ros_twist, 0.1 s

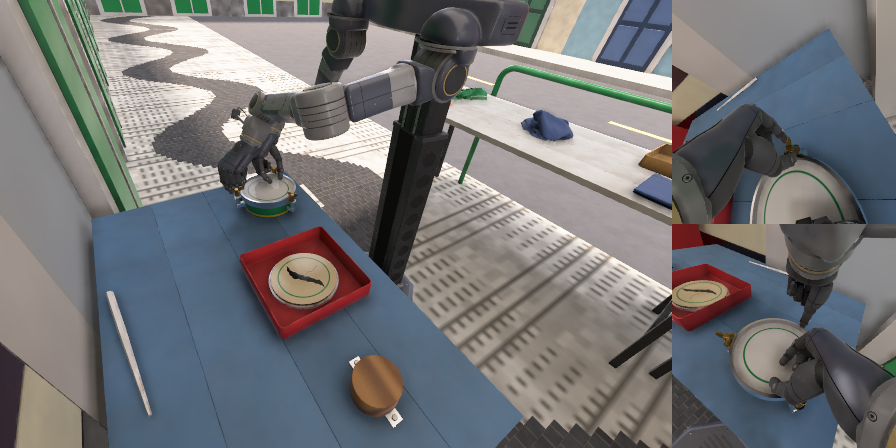R 392 -62 66, -15 44 -89, 94 34 1, 12, tips 19 27 123, 17 65 124, 6 43 73, -10 41 65, -21 40 58. L 516 -27 82, 0 1 -100, -93 -36 0, 8, tips 16 -30 125, 16 -63 126, 7 -44 65, -10 -42 58, -22 -41 52. Base. Camera 639 747 577, -40 -66 -64, -88 47 7

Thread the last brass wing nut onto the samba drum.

right_twist: {linear: {x: 0.000, y: 0.000, z: 0.000}, angular: {x: 0.00, y: 0.00, z: 0.00}}
right_gripper: {position: 0.023}
right_thumb: {thumb_x: 0.000, thumb_y: 0.000, thumb_z: 0.000}
right_index: {index_x: 0.000, index_y: 0.000, index_z: 0.000}
right_middle: {middle_x: 0.000, middle_y: 0.000, middle_z: 0.000}
right_ring: {ring_x: 0.000, ring_y: 0.000, ring_z: 0.000}
right_little: {little_x: 0.000, little_y: 0.000, little_z: 0.000}
left_twist: {linear: {x: 0.000, y: 0.000, z: 0.000}, angular: {x: -0.02, y: -0.01, z: -1.95}}
left_gripper: {position: 0.007}
left_thumb: {thumb_x: 0.000, thumb_y: 0.000, thumb_z: 0.000}
left_index: {index_x: 0.000, index_y: 0.000, index_z: 0.000}
left_middle: {middle_x: 0.000, middle_y: 0.000, middle_z: 0.000}
left_ring: {ring_x: 0.000, ring_y: 0.000, ring_z: 0.000}
left_little: {little_x: 0.000, little_y: 0.000, little_z: 0.000}
cmd_vel: {linear: {x: 0.000, y: 0.000}, angular: {z: 0.00}}
